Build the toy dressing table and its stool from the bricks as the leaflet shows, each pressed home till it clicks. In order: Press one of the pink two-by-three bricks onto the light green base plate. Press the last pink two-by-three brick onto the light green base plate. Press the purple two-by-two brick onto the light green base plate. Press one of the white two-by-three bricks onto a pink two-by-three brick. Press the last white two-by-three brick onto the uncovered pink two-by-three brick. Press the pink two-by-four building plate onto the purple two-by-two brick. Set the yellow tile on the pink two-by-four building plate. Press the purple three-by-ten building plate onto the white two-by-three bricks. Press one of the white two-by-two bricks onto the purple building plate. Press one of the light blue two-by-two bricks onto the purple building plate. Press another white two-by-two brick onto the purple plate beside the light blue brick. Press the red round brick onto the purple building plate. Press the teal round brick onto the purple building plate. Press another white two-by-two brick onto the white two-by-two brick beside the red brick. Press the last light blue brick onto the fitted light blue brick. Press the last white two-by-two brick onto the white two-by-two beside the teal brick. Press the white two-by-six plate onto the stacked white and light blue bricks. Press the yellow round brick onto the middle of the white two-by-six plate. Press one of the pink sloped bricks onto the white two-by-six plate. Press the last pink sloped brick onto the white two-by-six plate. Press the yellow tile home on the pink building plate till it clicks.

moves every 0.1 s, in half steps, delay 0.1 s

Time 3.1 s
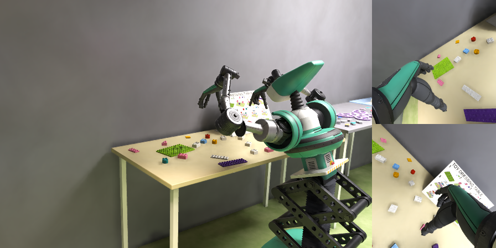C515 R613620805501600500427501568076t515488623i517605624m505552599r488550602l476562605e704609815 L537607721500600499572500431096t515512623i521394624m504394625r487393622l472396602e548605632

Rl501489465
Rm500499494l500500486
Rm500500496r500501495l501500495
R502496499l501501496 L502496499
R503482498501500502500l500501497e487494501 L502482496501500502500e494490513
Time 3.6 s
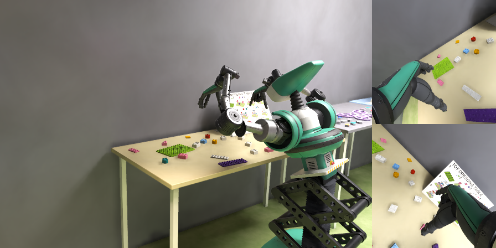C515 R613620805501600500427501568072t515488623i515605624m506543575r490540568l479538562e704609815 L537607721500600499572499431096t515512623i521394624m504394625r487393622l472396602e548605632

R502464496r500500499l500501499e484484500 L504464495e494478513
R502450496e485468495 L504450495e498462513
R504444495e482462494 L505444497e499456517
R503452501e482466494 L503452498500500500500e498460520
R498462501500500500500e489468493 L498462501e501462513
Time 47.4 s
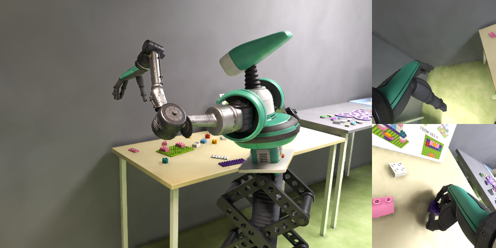C515 R663677829500600500515500599021t517521607i517571608m506543574r490540566l478539560e638622724 L448575609500600499592500460096t515512623i521394624m504394625r487393622l472396602e488583537

Rt500502500i501495500
Rt501503500i501495500
Rt500499500i500499500
Rt500504498i500496498m500500499r500501498l501500499
Rt500509497i501491496m500500497r500500497l501500497
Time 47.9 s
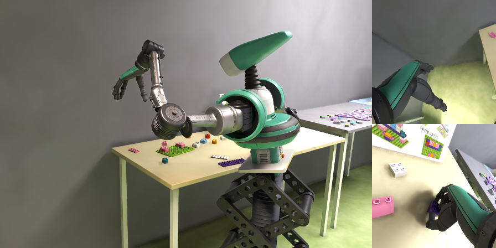C515 R663677829500600500515500599018t517522607i517567608m506543574r490540566l478539560e638622724 L448575609500600499592500460096t515512623i521394624m504394625r487393622l472396602e488583537

R501498502t501513496i502489494r500500497
R500486500t501511496m500500497r500500497l501500497
R491472494502498499500t501513495i502486494m500500497r500500497l501501497
R476464480500494500500m500500497r500500497e529504463
R452464464500488500500m500500497r500500497l500500498
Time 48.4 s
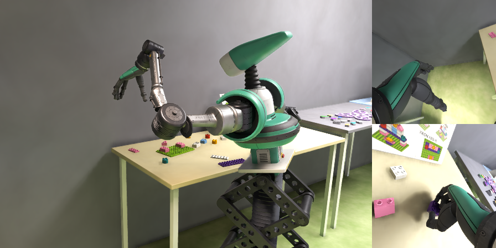C515 R661673828500600500515500599016t517525607i517567608m506544569r490540561l479539555e639622723 L448575609500600499592500460096t515512623i521394624m504394625r487393622l472396602e488583537

R428470448500484500500m500500497r500501497l500500498
R415482437501484502500
R407488432499484503500i503486493m500500497r500501498l500501498
R407494432498484501500
R406496431498482501500
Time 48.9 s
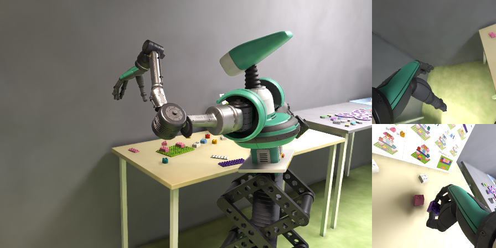C515 R642667814500600501502499600015t517525607i517567608m506544565r490541558l479540552e646629707 L448575609500600499592500460096t515512623i521394624m504394625r487393622l472396602e488582537

R406498431498482501500t500512495m500501498r500501499l500501499
R404496432498482501500
R406496434498482501500e507508461
R406498434498482501500r499501499e506506464
R406498434498482501500e504506467
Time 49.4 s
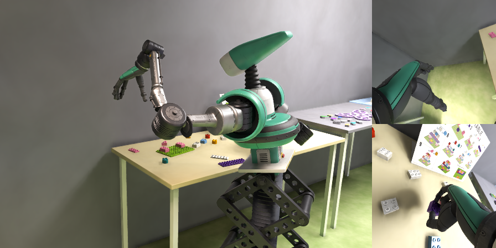C515 R619665796501600501487499599016t517525607i518567608m506545563r490542557l478541551e647634694 L448575609500600499592500460096t515512623i521394624m504394625r487393622l472396602e488582537

R404498432498482501500e499508472
R403498433499484503500e499506479
R402498436498484501500e497506488
R401498441498482501500
R399498447498482501500
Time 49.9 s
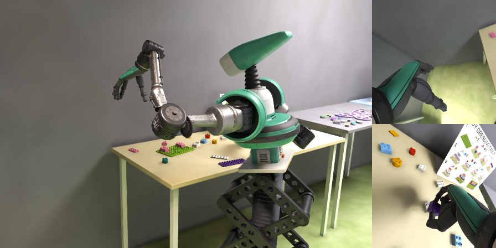C515 R595664779500600501473499596016t517525607i518567608m506545563r490542556l478541551e647636686 L448575609500600499592500460096t515512623i521394624m504394625r487393622l472396602e488583537

R397500450498482501500
R393500455500484500500
R391500459500484500500
R391502463500482500500
R390502466499482503500
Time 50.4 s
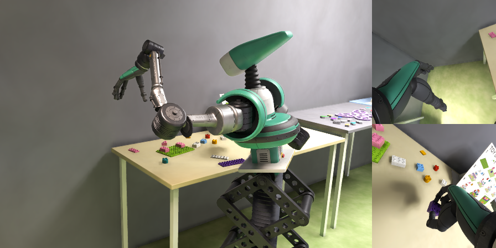C515 R568663767500600501459499591016t517525607i518567608m506545563r490542556l478541551e643639691 L448575609500600499592500460096t515512623i521394624m504394625r487393622l472396602e488582537

R390502469499484503500
R390500469501484502500
R390502469500482500500e446504573
R389502467500482500500e439502573
R390502469498484501500
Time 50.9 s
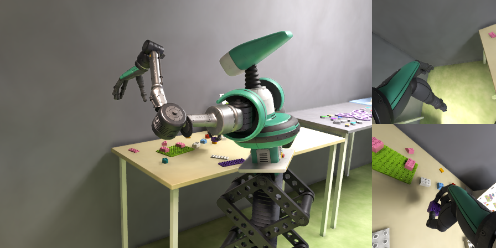C515 R541664759500600501446499584016t517525607i518567608m506545563r490542556l478541551e632642706 L448575609500600499592500460096t515512623i521394624m504394625r487393622l472396602e488582537

R390502469499484503500
R389502467499484503500
R389504467501482502500
R389506467500482500500
R398514471498484501500
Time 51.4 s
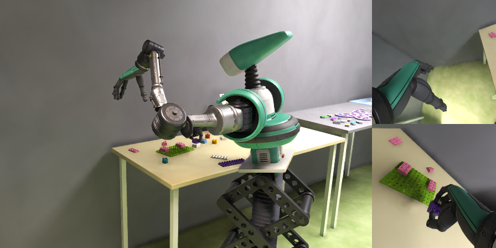C515 R513664750500600501434499575016t517525607i518567608m506545563r490542556l478541551e612644719 L448575609500600499592500460096t515512623i521394624m504394625r487393622l472396602e488582537

R412522474499486503500
R439530481499490503500
R469534491499494503500
R491532496
R499522498
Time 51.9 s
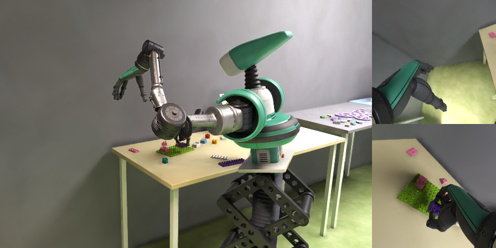C515 R497669746500600501428499569016t517525607i518567608m506545563r490542556l478541551e597645721 L448575609500600499592500460096t515512623i521394624m504394625r487393622l472396602e488582537

R499512498
hold
hold
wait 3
R496508498502502499500
R493514497502502496500
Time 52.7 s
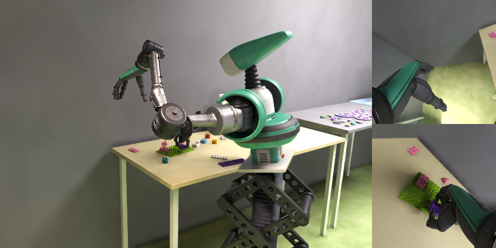C515 R497672746499600500428499569016t517525607i518567608m506545563r490542556l478541551e597646720 L448575609500600499592500460096t515512623i521394624m504394625r487393622l472396602e488582537

R492516498501502497500
R495514499
R497512499500502500500
R500512500
R501510502
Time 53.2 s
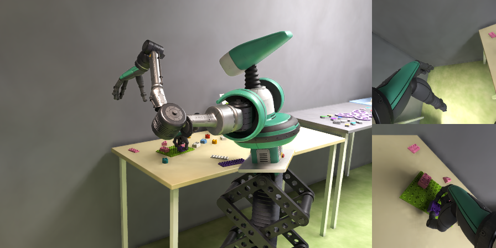C515 R495675745501600501429500570016t517525607i518567608m506545563r490542556l478541551e596647719 L448575609500600499592500460096t515512623i521394624m504394625r487393622l472396602e488582537

hold
hold
R498506501
R497506499
R498506497
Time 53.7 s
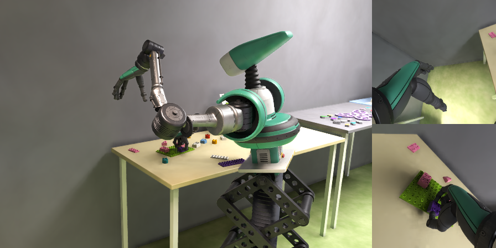C515 R495675745501600501429500571016t517525607i518567608m506545563r490542556l478541551e595647719 L448575609500600500592500460096t515512623i521394624m504394625r487393622l472396602e488582537

R502506496
hold
R503506501
R501508502t502512495r500501500
R501516502
R501524502
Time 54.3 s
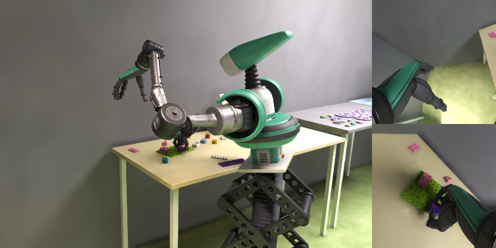C515 R495675745500600501429499571016t517525607i518567608m506545563r490542556l478541551e596647718 L448575609500600500592500460096t515512623i521394624m504394625r487393622l472396602e488582537

R501532502
R501532502
R501532502
hold
R501520502
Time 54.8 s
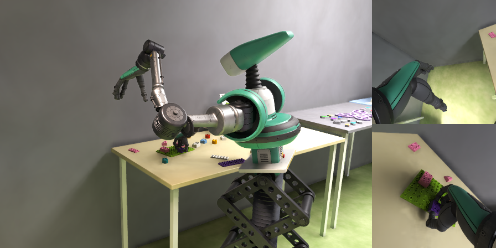C515 R495677745499600502429498570016t518525606i518567607m506545563r490543556l478541551e596647718 L449575609500600500592500460096t515512623i521394624m504394625r487393622l472396602e488582537

R501508502
R500506500
hold
hold
hold
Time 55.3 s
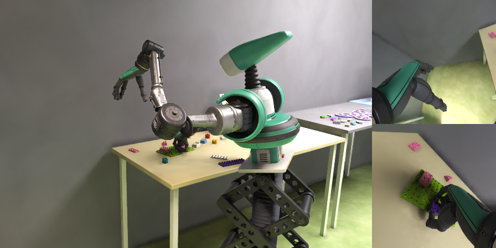C515 R495677745501600501429500570016t518525606i518567607m506545563r490543556l478541551e596647718 L448575609500600500592500460096t515512623i521394624m504394625r487393622l472396602e488583537

hold
R500506500t500506498i501493498
Rt500500499i500499500
R500504500t500499500i500501500
R500500500t500498500i500502500
R500492500t500497500i500502500
R501482502t500497500i500503500
R501462502500498500500t498492501i498509500m500499504r500498503l500500502
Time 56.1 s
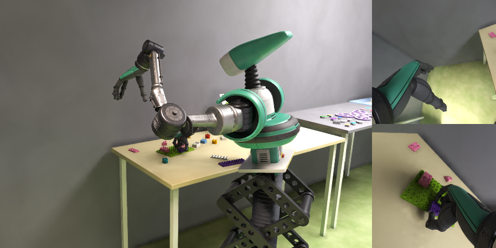C515 R495676745501600501429500571020t518522606i518569607m506545563r490543556l478541551e596647718 L448575609500600499592500460096t515512623i521394624m504394625r487393622l472396602e488583537

R507444507500496500500t497488509i497513508m500498507r500497504l500499503
R522432529500490500500t498486514i498512513m500499509r500498507l501498506
R541434555500486500500
R556450576500484500500t498496506i500505506m500501504r500500504l500500503
R565470587498482501500t497500501m500501502l500500502
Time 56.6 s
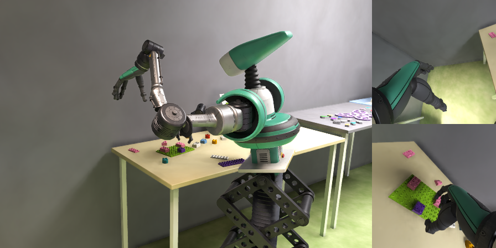C515 R501661752501600501424499565043t516506620i516585620m506543572r490540563l479539557e598643723 L448575609500600500592500460096t515512623i521394624m504394625r487393622l472396602e488582537

R570488591498482501500t499500500i499502501m500500502r500500502
R567502590500484500500t501500500
R555522574500486500500l501500501
R541540555499488498500t501500500
R522546529499492498500
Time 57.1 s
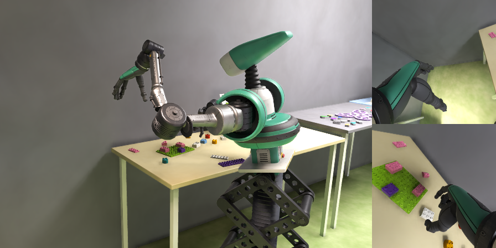C515 R516660773500600500416500554044t515506621i515588621m506543574r490540566l479539559e610637728 L448575609500600500592500460096t515512623i521394624m504394625r487393622l472396602e488582537

R507540512500496500500
R501526502
R500516500
hold
hold
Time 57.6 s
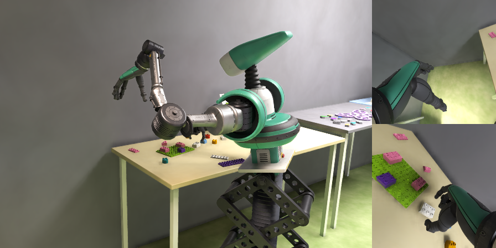C515 R518667776500600500414500551044t515507621i515588621m506543574r490540566l479539559e612638727 L448575609500600500592500460096t515512623i521394624m504394625r487393622l472396602e488582537

hold
R499518498t500501497i500497496
R501536497t500505492i500495493
R501548497500502500500t500505492i500496493
R500546500t500504492i501496492
R500536500t501504493i501496493
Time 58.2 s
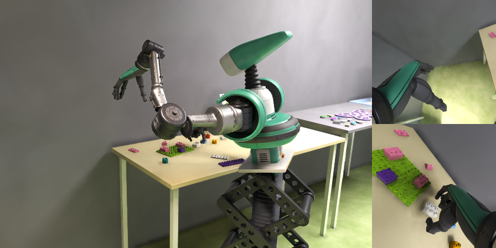C515 R518672775500600500414500551038t515510615i515583616m506543574r490540566l479539559e612639725 L448575609500600500592500460096t515512623i521394624m504394625r487393622l472396602e488582537

R500524500t501505495i501496495
R500516500i501496498
R500510500t500505498i500496499
Rt500505499i500495499
Rt501505500i501495500
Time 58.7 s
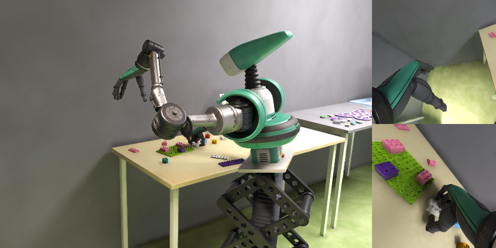C515 R518678776500600500415500552027t516517607i516576608m506543574r490540566l479539559e612640723 L448575609500600499592500460096t515512623i521394624m504394625r487393622l472396602e488582537

Ri501495500
Ri501495500
Rt500501500i500495500
R500500500t500501499i500495500
R500492500t500504499i500495500
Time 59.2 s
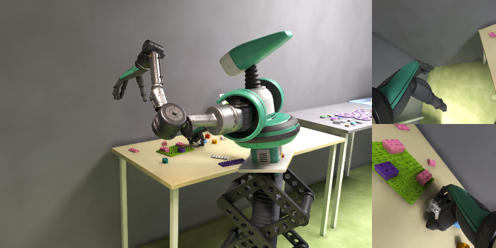C515 R518678775500600500415500552018t517523607i517568608m506543574r490540566l479539559e612640723 L448575609500600499592500460096t515512623i521394624m504394625r487393622l472396602e488582537

R499480498500496500500t500502499i500498499
R496470498500488500500t500507498i501494497m500500497r500500498l500500498
R491466494500478500500t501511496i502490494r500500497
R478462487500470500500i502489494m500500497l501500497
R466462479500462500500t501513496i502486494m500500497r500500497
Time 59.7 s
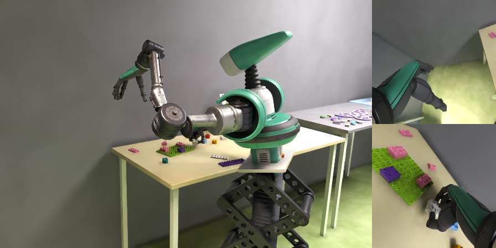C515 R517673775500600500411500545016t517524606i517567608m506543572r490540564l479539558e612638726 L448575609500600499592500460096t515512623i521394624m504394625r487393622l472396602e488582537

R456468473500460500500m500500497r500500497l501501498
R451476469500460500500m500500497l500500498
R449484466500460500500m500500497r500500497l500500498
R449488466500458500500
R447490467500458500500m500500497r500501497l500501498
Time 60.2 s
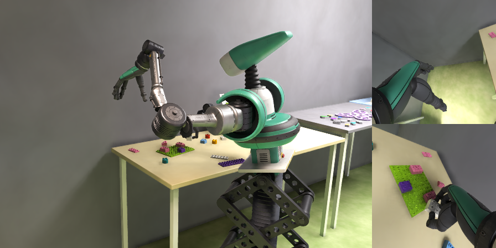C515 R506665768500600501401500513016t517525607i517566608m506543567r490540560l479540554e605634732 L448575609500600499592500460096t515512623i521394624m504394625r487393622l472396602e488582537

R447492467498460501500
R446494465498460501500
R446496465500460500500m500501498r500501498l500501499
R446496465501460502500
R446496465501460502500
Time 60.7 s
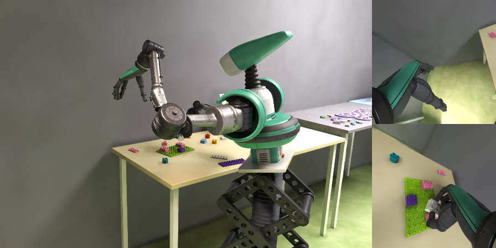C515 R493663759501600500403501477016t517525607i517567608m506544564r490541557l478541552e590632735 L448575609500600499592500460096t515512623i521394624m504394625r487393622l472396602e488582537

R446496465500460500500m500501499r500502499l500501499
R447498467500460500500
R446500465498460501500
R449504466500460500500
R453506470500464500500
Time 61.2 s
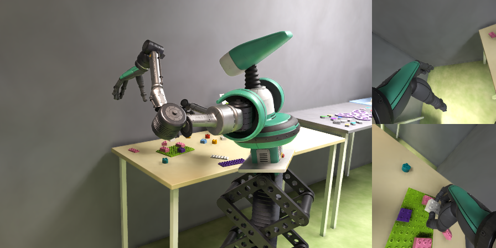C515 R479662750500600500417500445016t517525607i517567608m506545562r490543556l478542551e572629733 L448575609500600499592500460096t515512623i521394624m504394625r487393622l472396602e488582537

R462512476500470500500
R477520486501480502500
R491526494501490502500
R500522500
R500514500
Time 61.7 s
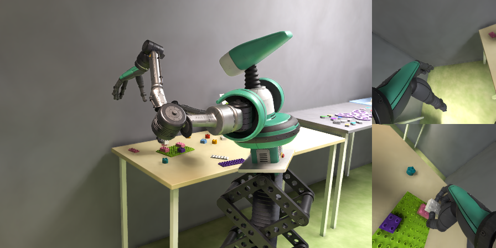C515 R471665745500600501431500427016t517525607i517567608m506545562r490543556l478542551e560625730 L448575609500600499592500460096t515512623i521394624m504394625r487393622l472396602e488582537

R498508501
hold
R500502500
hold
hold
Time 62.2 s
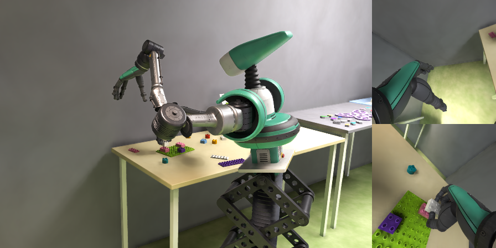C515 R471667745500600501431500427016t517525607i517567608m506545562r490543556l478542551e560625729 L448575609500600499592500460096t515512623i521394624m504394625r487393622l472396602e488582537

hold
R504508502
R507516503
R508518502
R505516501
R503514501
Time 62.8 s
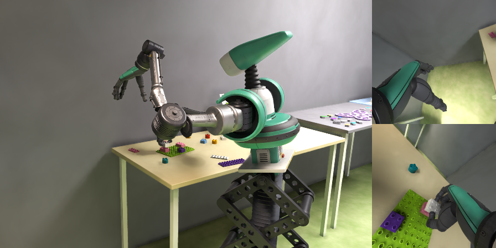C515 R472669746499600501431500427016t517525607i517567608m506545562r490543556l478542551e561626729 L448575609500600499592500460096t515512623i521394624m504394625r487393622l472396602e488582537

R500512500
R500508500
R501506502
R499506503
R497506502
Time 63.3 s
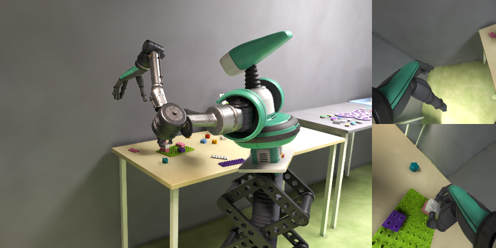C515 R473671746499600500431500427016t517525607i517567608m506545562r490543556l478542551e561626729 L448575609500600500592500460096t515512623i521394624m504394625r487393622l472396602e488582537

R497506499
R498506497
R502506496
Rt499513495i503486493
R503506501
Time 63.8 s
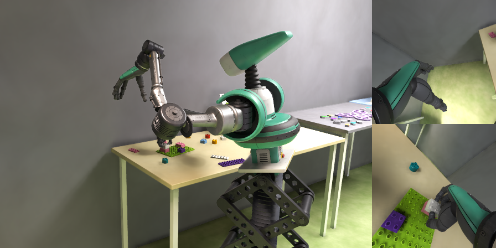C515 R472671745499600501431500427016t517525607i517567608m506545562r490543556l478542551e561626729 L448575609500600499592500460096t515512623i521394624m504394625r487393622l472396602e488582537

R499508503
R499518503
R499528503
R501538502
R501544502
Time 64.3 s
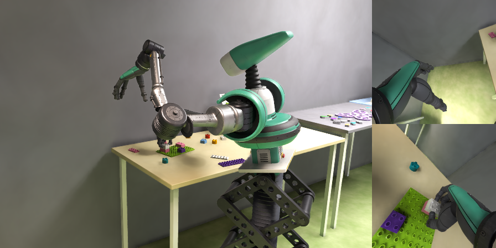C515 R472672745499600501431500427016t517525607i518567607m506545562r490543556l478542551e561627729 L448575609500600500592500460096t515512623i521394624m504394625r487393622l472396602e488582537

R501540502t501512496i502486495
hold
R501522502500498496500
R500508500
R502506499
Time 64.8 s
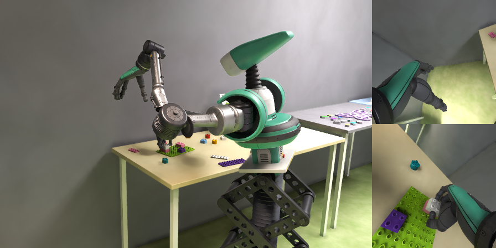C515 R472673746499600501432500427016t518525605i519567607m506545562r490543556l478542551e560627728 L448575609500600500592500460096t515512623i521394624m504394625r487393622l472396602e488583537

hold
hold
hold
R500508500
hold
hold
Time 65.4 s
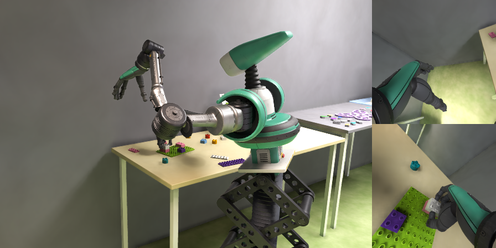C515 R472673745500600501432500427017t518525606i518567608m506545562r490543556l478542551e560627729 L448575609500600500592500460096t515512623i521394624m504394625r487393622l472396602e488582537

Rt500506498i500493497
R500506500t500500499i500499500
R500504500t500499500i500501500
R500500500t500498500i500502500
R501492502t500497500i500502500
R501482502t500497500i500503500
R503464501500506500500t498492501i499509500m500499504r500498504l500498503
R509454504500512500500t497489507i497513506m500498507l500499503
R530458510500524500500t498491506m500499508r500498507l500499503
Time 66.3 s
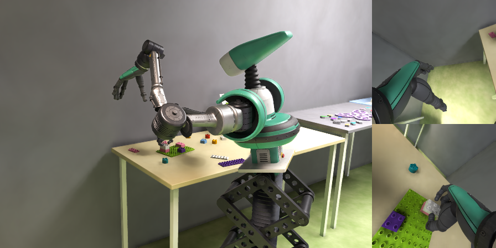C515 R473669746500600501431501428024t517520607i518573608m506545563r490543556l478542551e561626729 L448575609500600499592500460096t515512623i521394624m504394625r487393622l472396602e488582537

R548468517500532500500i498505504m500500506r500500504l501498504
R562480521498538501500m500500505r500500504
R567488522498540501500l501499503
R570496523499542498500r500500502
R568498524499542498500r500500502l500500502
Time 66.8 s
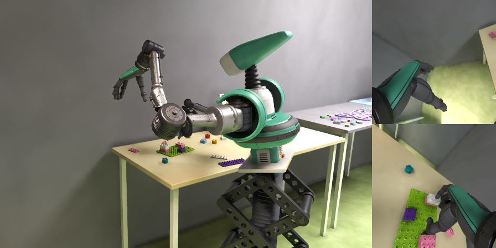C515 R486661750500600501412500453037t515511613i515583614m506543574r490541564l479539557e579631734 L448575609500600500592500460096t515512623i521394624m504394625r487393622l472396602e488582537

R568500524500540500500
R568502524500540500500r500499501l500500502
R570504523500540500500
R570504523499540498500
R567504522499540498500
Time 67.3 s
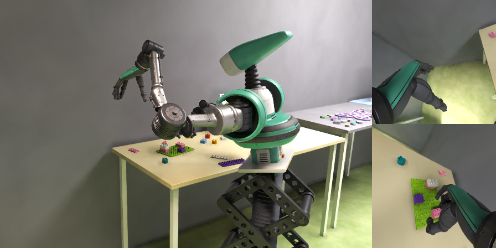C515 R503660756500600501401500487037t515511613i515583614m506543574r490540566l478539560e601632734 L448575609500600500592500460096t515512623i521394624m504394625r487393622l472396602e488582537

R567502522500540500500
R568502524500540500500
R568504524499540498500
R569504526499540498500
R568504527499540498500
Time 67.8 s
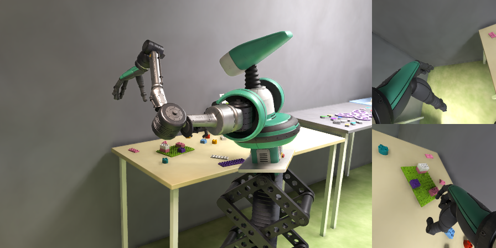C515 R521660762500600500402500522037t515511613i515583614m506543574r490540566l478539560e618633728 L448575609500600500592500460096t515512623i521394624m504394625r487393622l472396602e488582537

R567504529500540500500
R562504528500538500500
R541504517501524497500
R516502507501510497500
hold
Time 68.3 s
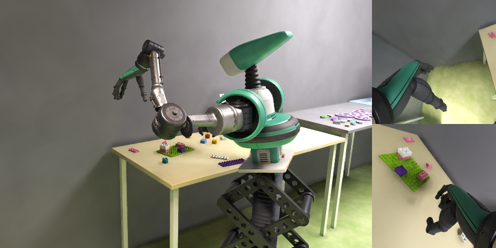C515 R534660768500600500413500549037t515511613i515583614m506543574r490540566l478539560e627636719 L448575609500600500592500460096t515512623i521394624m504394625r487393622l472396602e488582537

hold
hold
R524504516500516500500
R548504529500532500500
R562504537498540501500
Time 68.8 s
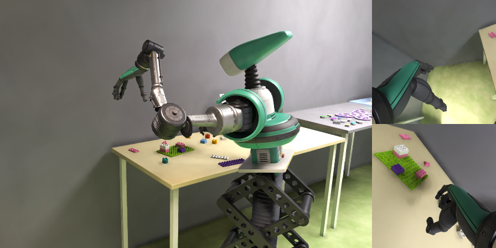C515 R537660770501600500416500555037t515511613i515583614m506543574r490540566l478539560e628636719 L448575609500600499592500460096t515512623i521394624m504394625r487393622l472396602e488582537

R562502540500540500500
R559504543500540500500
R556504546500540500500
R554504547500542500500
R553504548499542498500
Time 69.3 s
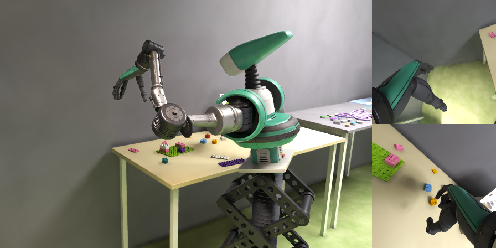C515 R552661781500600500440500580037t515511613i515583614m506543574r490540566l478539560e631639713 L448575609500600500592500460096t515512623i521394624m504394625r487393622l472396602e488582537

R554504549499540498500
R552502550502540499500
R552502550502540499500
R552504550502540499500
R552504550500540500500
